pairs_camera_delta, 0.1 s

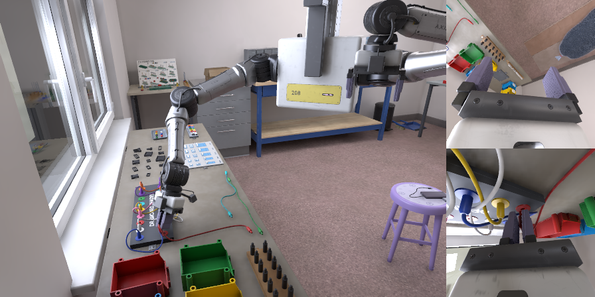R -201 255 952, -24 97 0, 80 20 -56, 10. L 373 -137 706, 4 93 37, 87 15 -47, 94. Base. Camera 634, -4 -93 -37

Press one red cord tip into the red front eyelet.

R: position x=+7 y=-1 z=+3 rotation rx=+0.0 ry=+0.0 rz=+0.0 grip=-10 | L: position x=+0 y=+0 z=+0 | base forward=+0 left=+0 turn_left=+0.0
